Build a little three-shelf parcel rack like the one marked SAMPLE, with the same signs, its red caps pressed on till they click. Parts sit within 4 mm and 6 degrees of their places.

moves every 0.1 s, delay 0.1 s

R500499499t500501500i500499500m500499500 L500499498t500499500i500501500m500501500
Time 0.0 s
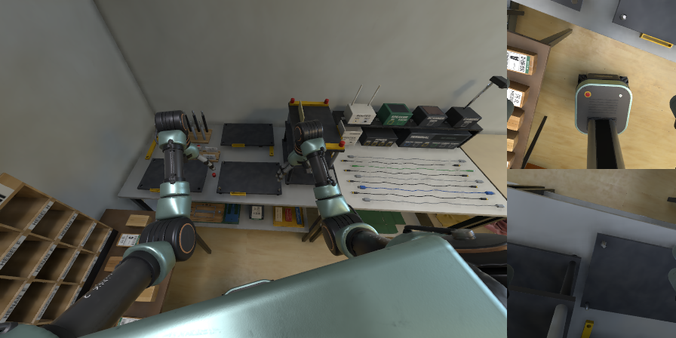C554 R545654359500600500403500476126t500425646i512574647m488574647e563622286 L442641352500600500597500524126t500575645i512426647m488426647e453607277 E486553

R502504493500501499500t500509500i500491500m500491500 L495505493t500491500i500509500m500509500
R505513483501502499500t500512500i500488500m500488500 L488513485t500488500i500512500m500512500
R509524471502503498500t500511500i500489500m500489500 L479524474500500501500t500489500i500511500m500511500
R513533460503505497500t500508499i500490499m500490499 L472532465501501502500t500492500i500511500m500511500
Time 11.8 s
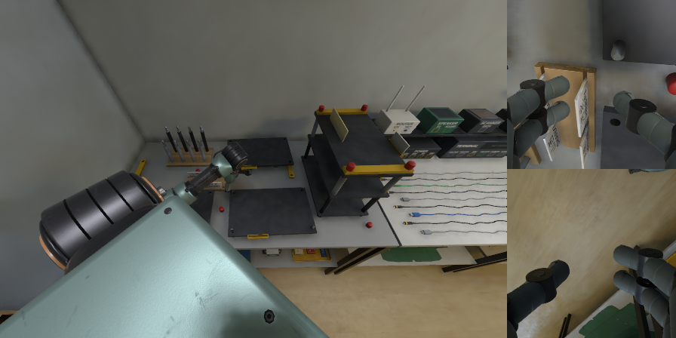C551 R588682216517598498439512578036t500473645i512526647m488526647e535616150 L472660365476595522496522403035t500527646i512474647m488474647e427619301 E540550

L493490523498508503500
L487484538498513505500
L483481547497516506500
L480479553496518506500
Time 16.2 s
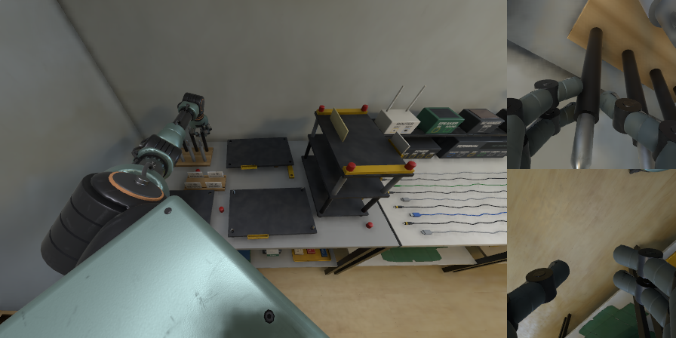C551 R588682216517598498439512578036t500473645i512526647m488526647e535616150 L432650435487594532415506448012t500515645i512485646m488486646e434591337 E540550

Lt500474486i500521491m500520491
Lt500479489i500518492m500516493
Lt500482491i500516493m500514494
Lt500485493i500514495m500512496
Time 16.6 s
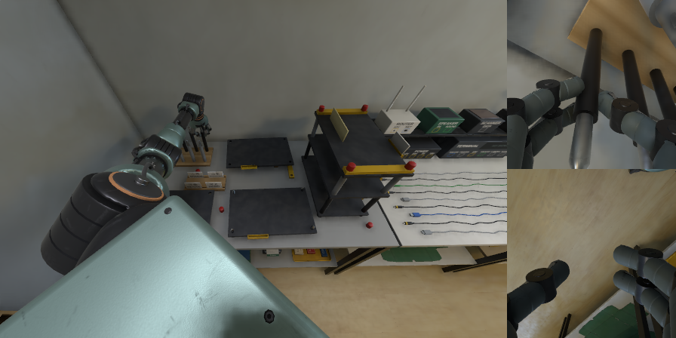C551 R588682216517598498439512578036t500473645i512526647m488526647e535616150 L432650435487594532415506448008t500512644i512486646m488488646e434591337 E540550

Lt500486494i500513495m500510496
Lt500488494i500512495m500509496
L500491499t500489495i500510496m500508497
L500479499t500490496
L505469496t500490496i500509497m500507498
L514465491500501499500
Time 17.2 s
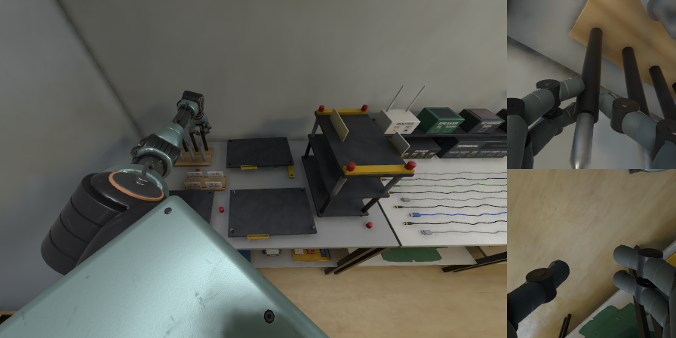C551 R588682215517598498439512578036t500473645i512526647m488526647e535616150 L432644435487594532415506448009t500513645i512486646m488488646e432589337 E540550

L527468482501502499500m500506498
L540476470501504500500t500491497i500509497
L544486459500505501500t500492497i500508497
L542491451499506501500m500505498
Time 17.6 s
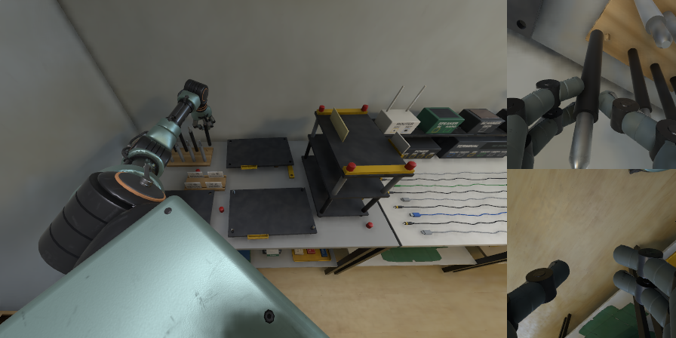C551 R588682215517598498439512578036t500473645i512526647m488526647e535616150 L445634427488593534413506452009t500513645i512486646m488487646e424591332 E540550

L538493446499506501500t500493497i500506498m500504498
L534495444499505501500t500494498
L532497443500505500500t500495498m500503499
L531500441500505500500
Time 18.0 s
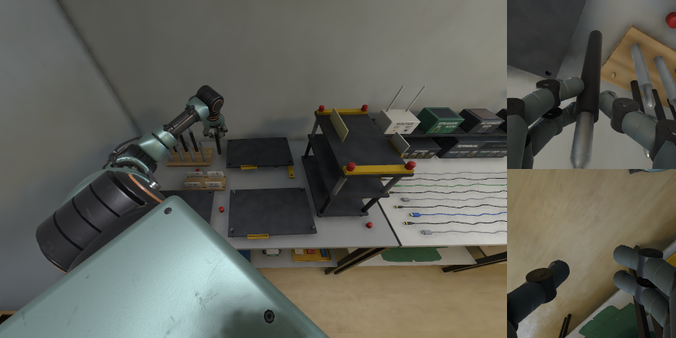C551 R588682216517598498439512578036t500473645i512526647m488526647e535616150 L461631405489593535409504459010t500513645i512486647m488487646e414591326 E540550

L528502439499505499500
L523505440499505499500
L519507439499506499500
L516508440499505499500
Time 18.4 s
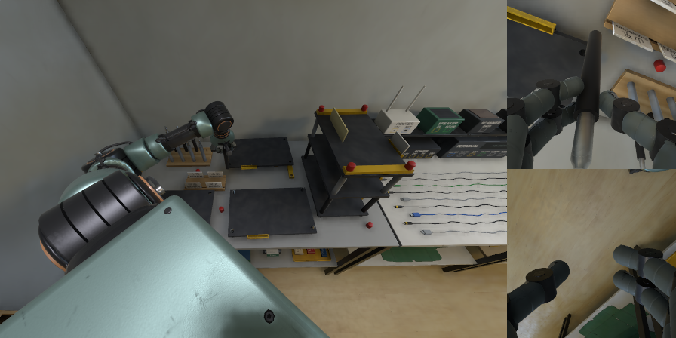C551 R588682216517598498439512578036t500473645i512526647m488526647e535616150 L472633380492593536406505466010t500513645i512486647m488487646e407588320 E540550

L511507449499504499500
L507505463499503499500
L504502478499502499500
L502501491
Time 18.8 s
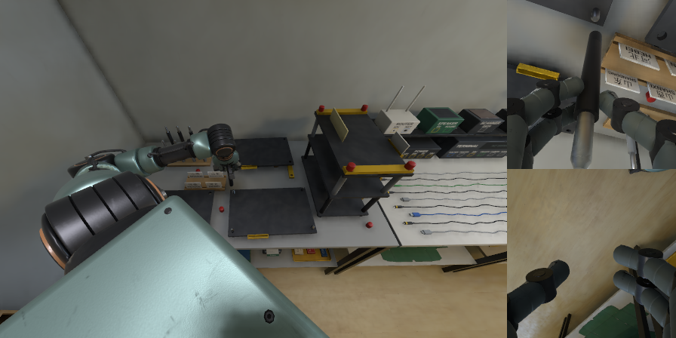C551 R588682216517598498439512578036t500473645i512526647m488526647e535616151 L476636361495593535404506471010t500513645i512486647m488487646e404588317 E540550

L501500498
L501499499499500500500
hold
hold
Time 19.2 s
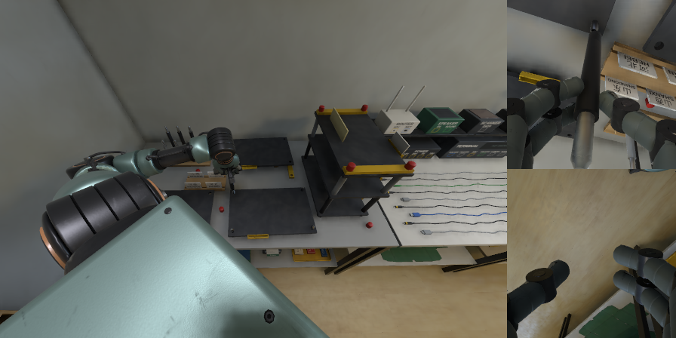C551 R588682216517598498439512578036t500473645i512526647m488526647e535616150 L477636360495594534404506472010t500513645i512486647m488487646e404589317 E540550

L501502502498500500500
L502506503496500499500
L502509502496500499500
L501509500
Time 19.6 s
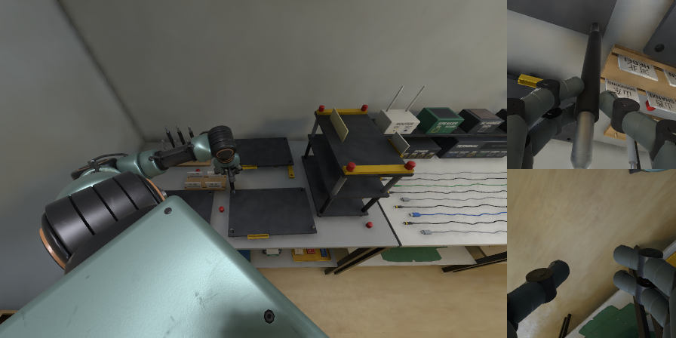C551 R588682216517598498439512578036t500473645i512526647m488526647e535616150 L477638361496595531404505471010t500513645i512486647m488487646e406593316 E540550

L500510499
L500510498
L500511498
L500511499
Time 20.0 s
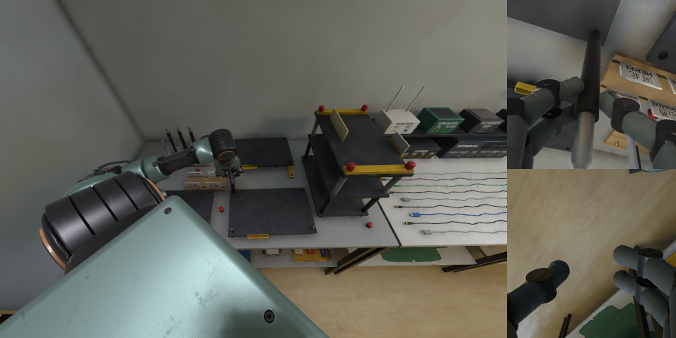C551 R588682216517598498439512578036t500473645i512526647m488526647e535616150 L477643361496595530404505471010t500513645i512486647m488487646e407598312 E540550

hold
L500502499
hold
hold
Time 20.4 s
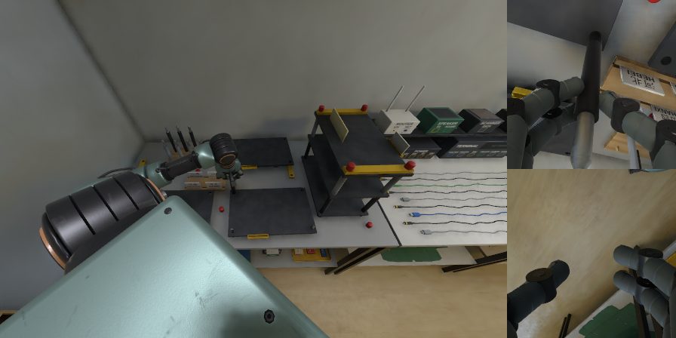C551 R588682216517598498439512578036t500473645i512526647m488526647e535616151 L477645361496595530404505471010t500513645i512486646m488487646e408600311 E540550

Lt500495498i500505498m500503499
Lt500498500i500502500m500501500
Lt500501500i500499500m500499500
Lt500502500i500498500m500498500
Lt500503500i500496500m500496500
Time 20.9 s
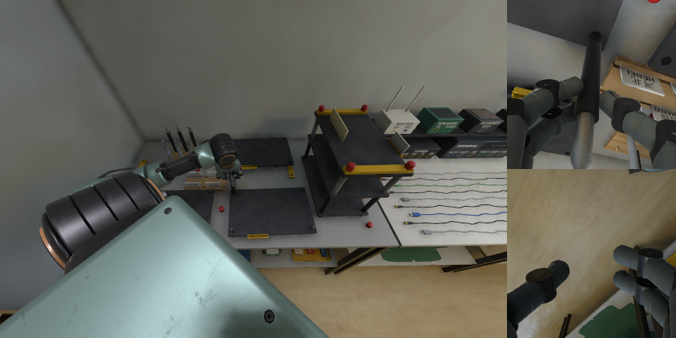C551 R588682216517598498439512578036t500473645i512526647m488526647e535616151 L477645361496595530404505471013t500515645i512484647m488486646e408600311 E540550

Lt500504500i500496500m500495500
Lt500511500i500489500m500489500
Lt500510500i500492500m500491500
hold
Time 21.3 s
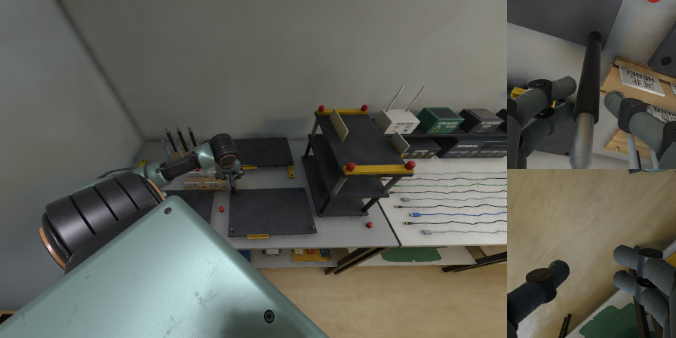C551 R588682216517598498439512578036t500473645i512526647m488526647e535616150 L477645361496595530404505471030t500524646i512476647m488477646e408600310 E540550

hold
hold
hold
L500497499
L500486500
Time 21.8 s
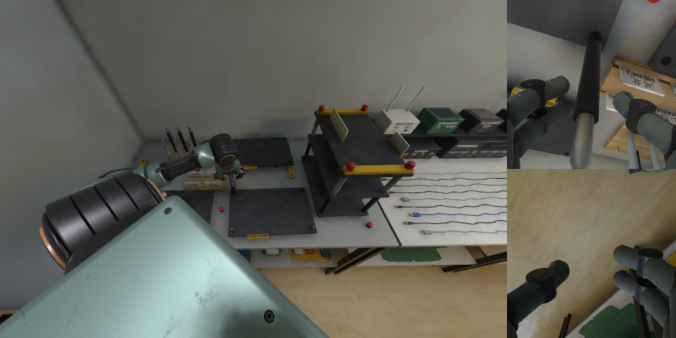C551 R588682216517598498439512578036t500473645i512526647m488526647e535616150 L477645361496595530404505471035t500527645i512474647m488474646e408600311 E540550

L500474500
L501463500
L500459501500498500500
L497463511501490498500
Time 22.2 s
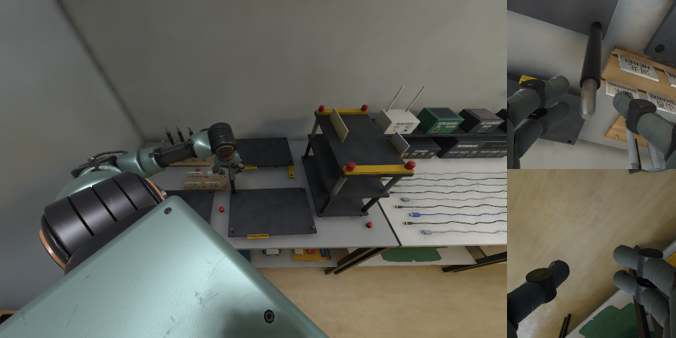C551 R588682216517598498439512578036t500473645i512526647m488526647e535616150 L477632362496595530405505470035t500527645i512474647m488474646e404585320 E540550

L493473521503481496500
L489484528503475494500
L487492531503472494500
L485497532503471494500
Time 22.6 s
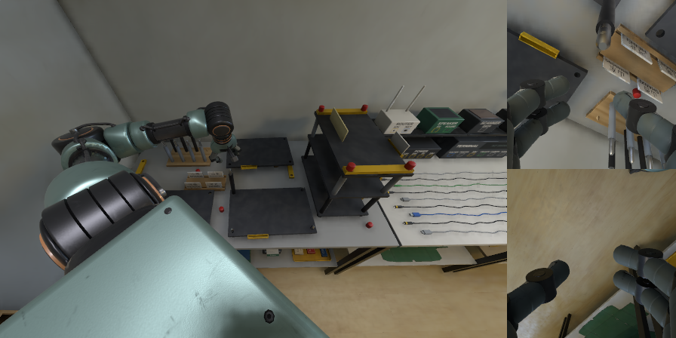C551 R588682216517598498439512578036t500473645i512526647m488526647e535616150 L473624373492594532420513441035t500527645i512474647m488474646e404574325 E540550

L485500529504471494500
L483500528504471494500
L483500528504471494500
L482500528504471493500
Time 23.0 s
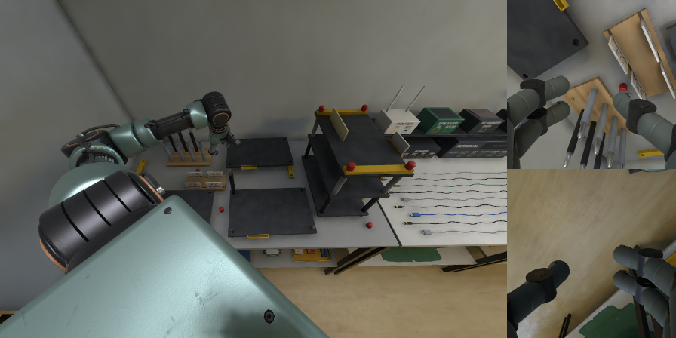C551 R588682216517598498439512578036t500473645i512526647m488526647e535616150 L466624385487594532453522415035t500527645i512474647m488474646e406578326 E540550

L482501526504472493500
L481500526504471493500
L482500525504472493500
L481500525504472493500
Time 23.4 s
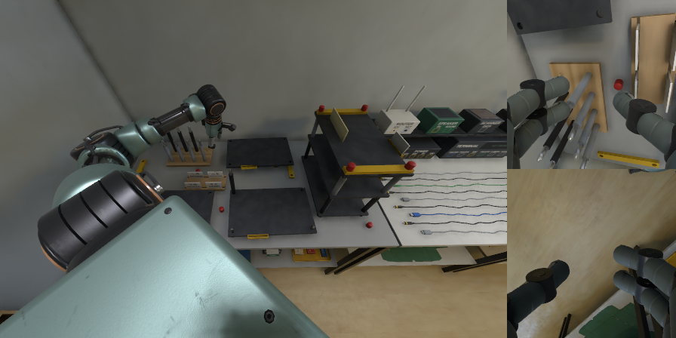C551 R588682216517598498439512578036t500473645i512526647m488526647e535616150 L458625397484594530494530405035t500527645i512474647m488474646e408581327 E540550

L481500525505471493500
L481499523505472492500
L481499523505472492500
L479499523505472492500
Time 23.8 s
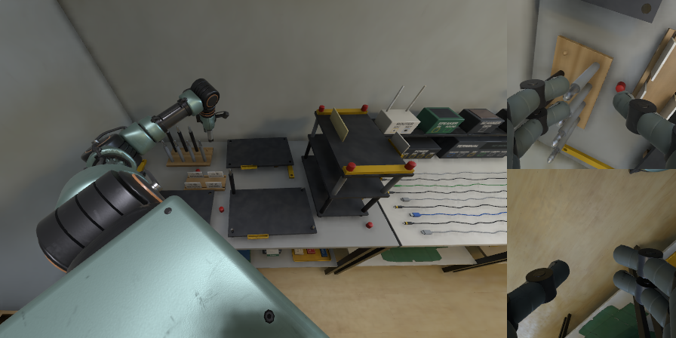C551 R588682216517598498439512578036t500473645i512526647m488526647e535616150 L450625407482594529536534413035t500527645i512474647m488474646e411583328 E540550

L480500522505471492500
L480499521506472492500
L480499521506472492500
L478498521506472492500
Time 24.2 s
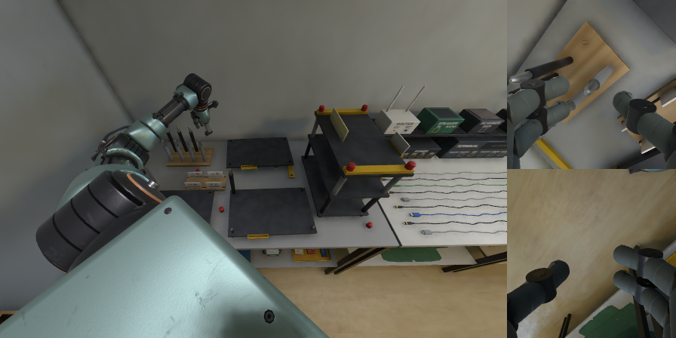C551 R588682216517598498439512578036t500473645i512526647m488526647e535616150 L441626417482594528572532438035t500527645i512474647m488474646e415584331 E540550

L479499520506472492500
L479499519506473492500
L478500519506472491500
L478501518506472491500
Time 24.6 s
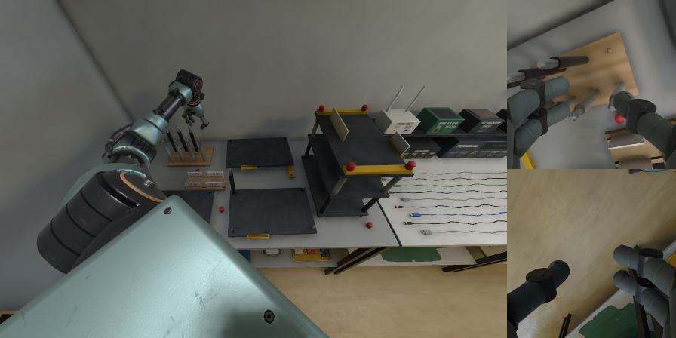C551 R588682216517598498439512578036t500473645i512526647m488526647e535616150 L432626426482594528593525475035t500527645i512474647m488474646e420584334 E540550

L479502518506472491500
L479504517506472491500
L480506516507473491500
L483506513506477493500
